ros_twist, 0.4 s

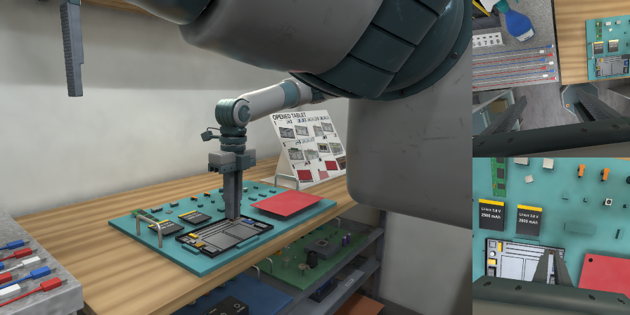R 503 -103 37, 0 0 -100, -3 -100 0, 13. L 439 366 350, 0 0 -100, 0 -100 0, 128. Base. Camera -35 497 345, 65 -74 -20, -75 -66 0

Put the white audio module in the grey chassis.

right_twist: {linear: {x: 0.102, y: -0.158, z: 0.035}, angular: {x: -0.01, y: 0.00, z: -1.14}}
right_gripper: {position: 0.016}
left_twist: {linear: {x: 0.000, y: 0.000, z: 0.000}, angular: {x: 0.00, y: 0.00, z: 0.00}}
left_gripper: {position: 0.128}
cmd_vel: {linear: {x: 0.000, y: 0.000}, angular: {z: 0.000}}
